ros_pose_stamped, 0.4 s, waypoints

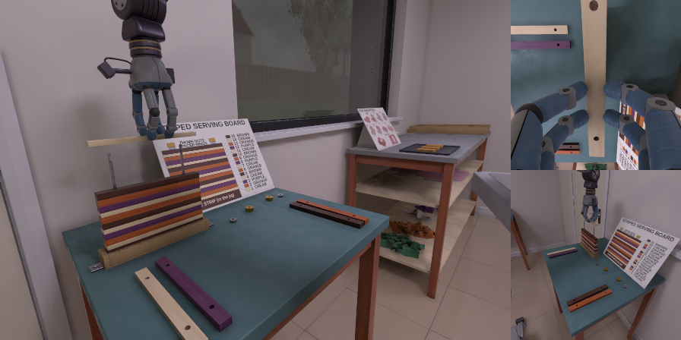R 838 -40 1096, -1 0 -100, 96 -29 -1, 16, tips 19 -16 146, 18 16 145, -18 16 145, -18 -16 146. Base. Camera 385 331 1132, 48 -85 -23, -87 -49 -4
pose: {position: {x: 0.8383, y: -0.0401, z: 1.0965}, orientation: {x: -0.803, y: -0.596, z: 0.004, w: 0.005}}
gripper: {position: 0.0161}
thumb: {thumb_x: 0.0187, thumb_y: -0.0159, thumb_z: 0.1457}
index: {index_x: 0.0184, index_y: 0.0161, index_z: 0.1454}
middle: {middle_x: -0.0184, middle_y: 0.0158, middle_z: 0.1454}
ring: {ring_x: -0.0184, ring_y: -0.0163, ring_z: 0.1456}
base: {forward: 0.0000, left: 0.0000, turn_left: 0.000}

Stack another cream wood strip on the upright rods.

pose: {position: {x: 0.8411, y: -0.0390, z: 1.0855}, orientation: {x: -0.804, y: -0.595, z: 0.001, w: 0.002}}
gripper: {position: 0.0014}
thumb: {thumb_x: 0.0187, thumb_y: 0.0001, thumb_z: 0.1384}
index: {index_x: 0.0184, index_y: -0.0076, index_z: 0.1345}
middle: {middle_x: -0.0184, middle_y: -0.0079, middle_z: 0.1346}
ring: {ring_x: -0.0184, ring_y: 0.0077, ring_z: 0.1344}
base: {forward: 0.0000, left: -0.0001, turn_left: 0.000}
